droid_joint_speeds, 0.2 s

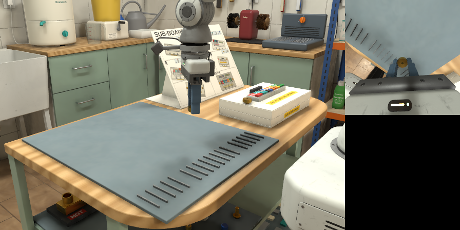R joints -10 17 128 0 35 -39, 447 68 124, 0 0 -100, 76 -65 0, 26. Torso joints 506. Base. Camera -10 674 373, 62 -71 -34, -76 -65 -1

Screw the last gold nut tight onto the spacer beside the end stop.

[0.61, -0.06, 0.06, -0.01, 0.01, -1.06, 1.00, 0.000, 0.000, 0.000, 0.00]
